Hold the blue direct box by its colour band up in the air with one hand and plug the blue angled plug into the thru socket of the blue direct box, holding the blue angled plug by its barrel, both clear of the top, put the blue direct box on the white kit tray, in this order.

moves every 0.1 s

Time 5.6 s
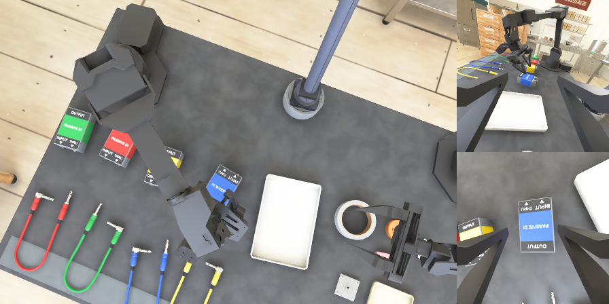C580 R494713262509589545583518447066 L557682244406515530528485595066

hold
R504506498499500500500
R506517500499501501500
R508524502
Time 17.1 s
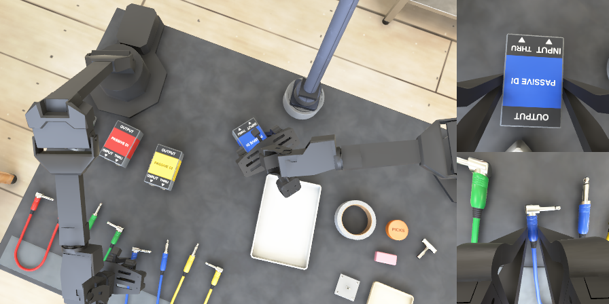C580 R440732220522597513597480484012 L513728295474589537584502554065

R504494498 L495494506500501502490
R500474496497499500500 L498476503499501503500
R498451494495499500500 L501454498498500505500
R497428492493499501500 L500433489495499508500
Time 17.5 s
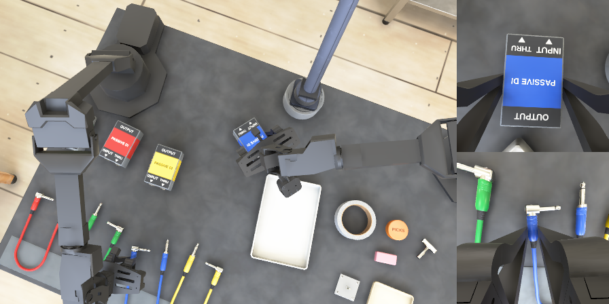C580 R440729221522596515597481485012 L514727295476590536584501554065

R498410490491499502500 L496413478491496512500
R499404493491499503500 L489406464487493516500
R501404498492499503500 L484409454484490519500
R503405502492499504500 L482412447482488521500
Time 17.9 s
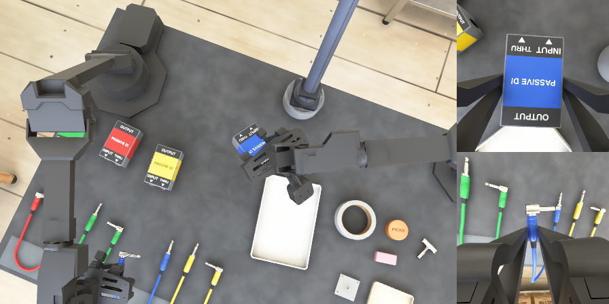C580 R440705220519598511597483485012 L513708285465591522580517558065

R505405506491499505500 L482413445481487521500
R508406512490501506500 L484413447480487521500
R512408517488502507500 L487411450481488522500
R520414523485505508500 L490409453481488522500
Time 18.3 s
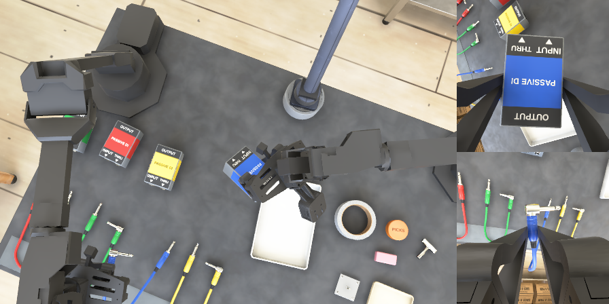C580 R442682223512599506598489484012 L509692269451587498567540562065

R527421527482506510500 L494407453482489523500
R534427531479508510500 L498405454482488523500
R539435535476508509500 L501404455483489523500
R541442538472509507500 L504403458484489523500
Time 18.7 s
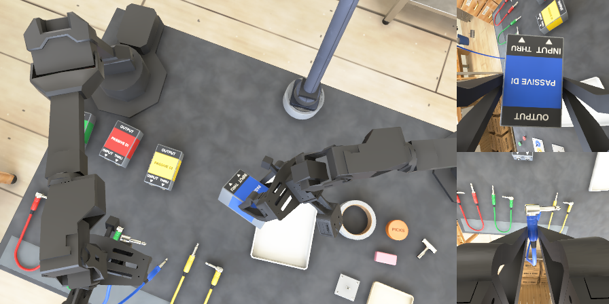C580 R453663232500599486597497476012 L507674255439576476551561561065

R540447540469508505500 L507403461484490522500
R539450542467507501500 L510407465485490521500
R537453542466505498500 L512412470486491520500
R536455538468503494500 L513420475488493519500
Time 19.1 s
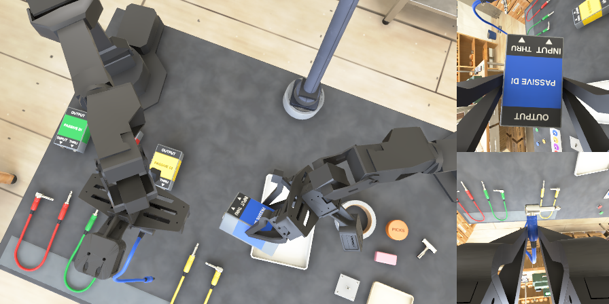C580 R466650244495589455594489469012 L508656245432562460535575556065

R535460531471501492500 L513427481490495517500
R535470517479499493500 L512439488493497514500
R532479505486499496500
R522486499
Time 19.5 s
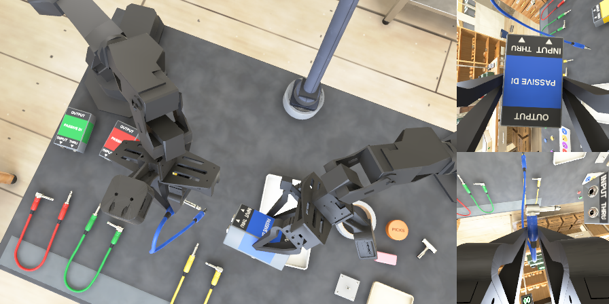C580 R478644250500579438593478472012 L510649241430555454528580553065

hold
hold
hold
R500491498
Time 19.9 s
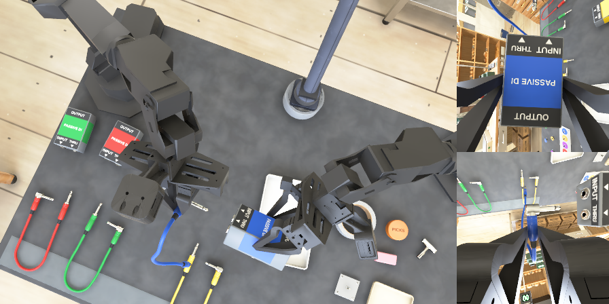C580 R480643249500578437594478473012 L510649241430555454528580553065

hold
R501491497
R504490492499500499500
R507488487500500500500
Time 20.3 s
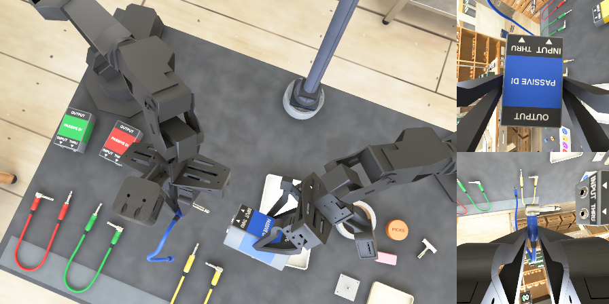C580 R481643248500578437594478473012 L510649241430555454528580553065

R509488485
R509488486499500500500
R510489489
R509489492
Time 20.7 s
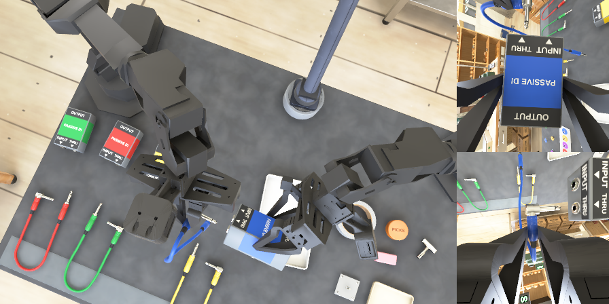C580 R484642244499579438594479472012 L510649241430555454528580553065

R506490496
hold
hold
hold
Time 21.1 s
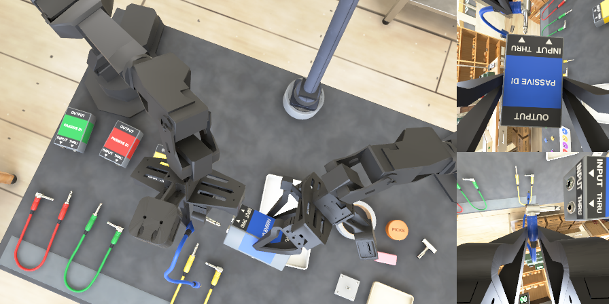C580 R485642243499579439594480472012 L510649241430554454528580553065

R503491500498498499500
R506490499
R507490499
R507490498
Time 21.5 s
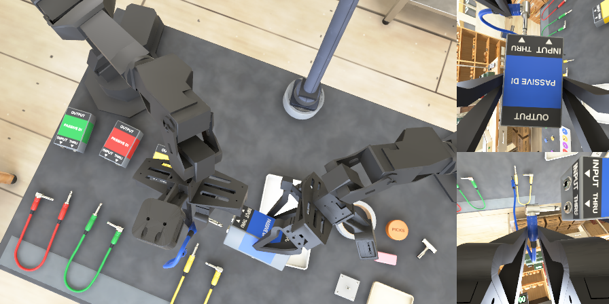C580 R486641243500579438594480474012 L510648241430554454528580553065

R506491498498499499500
R505491498
R506491498
R507491498 L507465501
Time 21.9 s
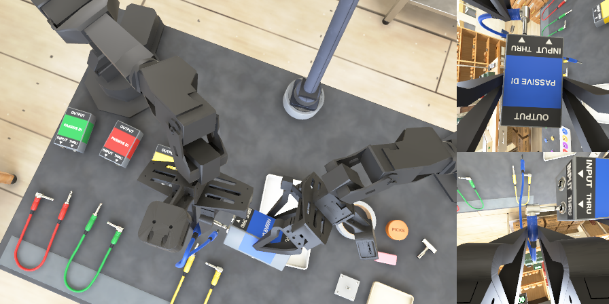C580 R488641242500579438594480474012 L510648241430554454528580553065

R509491498497500498500 L506466502
R511491498497500497500 L506466504498501507500
R514491499496501495500 L505467506
R515490498496500495500 L505468508498502507500
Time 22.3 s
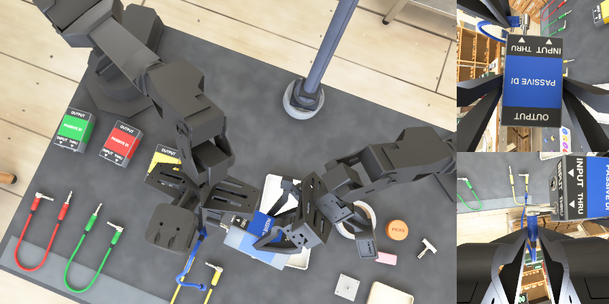C580 R490641241500578438594478473012 L510648241430554454527580553065

R513490499496500495500
L504468509
hold
hold
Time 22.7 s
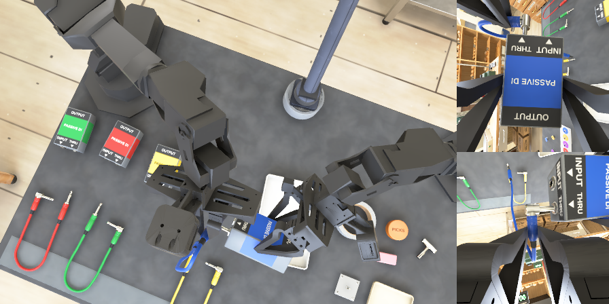C580 R491641240500577437594478473012 L510648240430554453527581553065

hold
R515494504498500494500 L501470516499504507500
R520497506497501492500 L500472520
R528497507497501490500 L497474528500506507500
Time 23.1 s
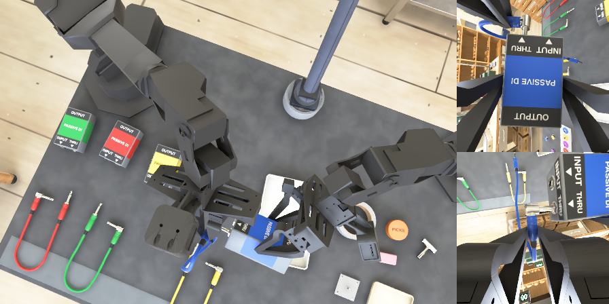C580 R491641239500577436592475471012 L510648239430554453526581553065

R536497510497501488500 L494476536500508507500
R543496514497499487500 L491479545501510506500
R550493517497498485500 L489481553502511506500
R552492521497495486500 L487481558502512506500
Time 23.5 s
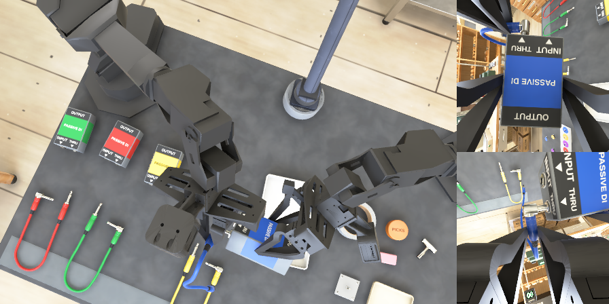C580 R493641238501575434590470467013 L510648239430554453527580553065

R549492522 L487481558502512507500
R547492523
hold
hold
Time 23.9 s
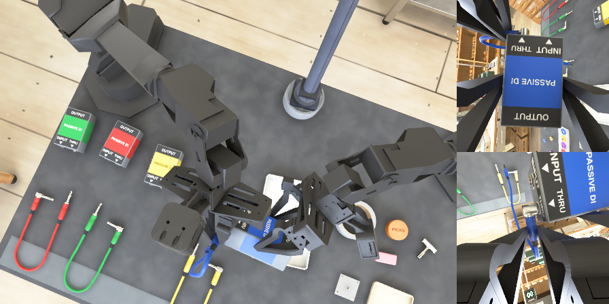C580 R495641238502575433589469468013 L510648241430554454526580554065

R523489513499493496500 L494481533500507505500
R507487505499493502500 L500482516499503504500
R499485501500492505500 L504481503498501504500
R494485498500494505500 L508479493497499504500
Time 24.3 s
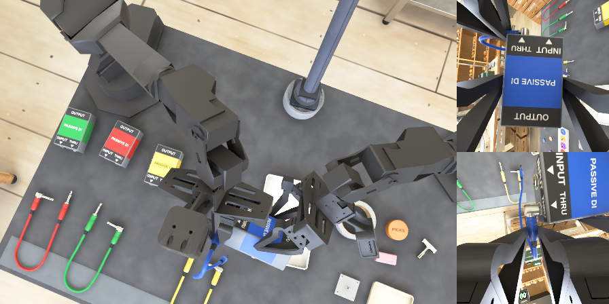C580 R495641239502576435593475473012 L510648241430554454526580554065

R493485497499498503500 L509479490
L509480490498498503500
R493486498497501499500
hold
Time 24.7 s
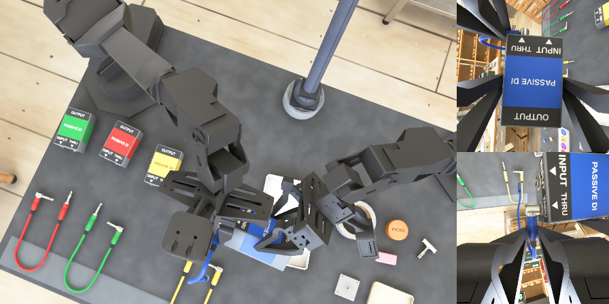C580 R495640238501577436594478475012 L510648241430554454525580554065

hold
hold
hold
hold
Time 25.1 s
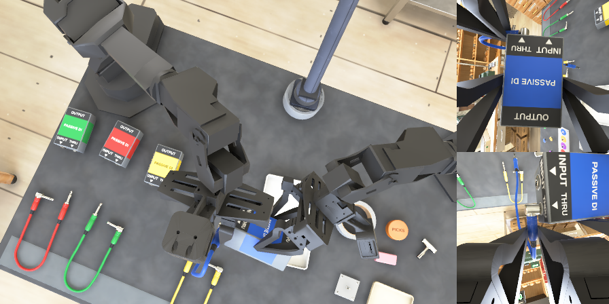C580 R495640238501577436594478475012 L510648241430554454525580554065

hold
R492484500496501498512 L508480493498499503500
R490480503 L507480494
R490470512496500498500 L505479497498500504500
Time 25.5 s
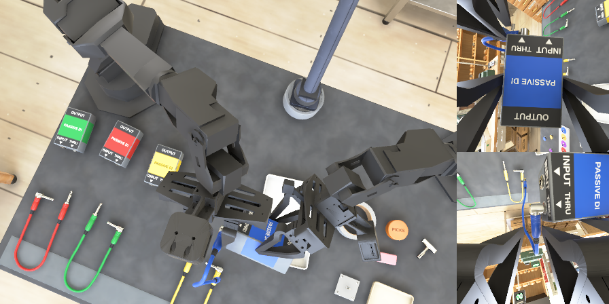C580 R494640238500577436594479475024 L511648239431554453526580554065

R489460523 L503479503
R481453533496501497500 L502479506499501505500
R470454539497504497500 L503480506500501505500
R452463536497508498500 L513484500506498503500
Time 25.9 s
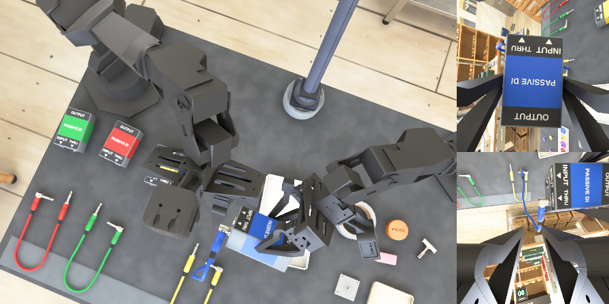C580 R489631246499577436594479473024 L510648240430555453526580555065

R438474530497512498500 L525491491514494501500
R433485524498513499500 L537502484524490497500
R436492520498513499540 L546507481532488495500
R445495519498511499540 L548510487537488494500
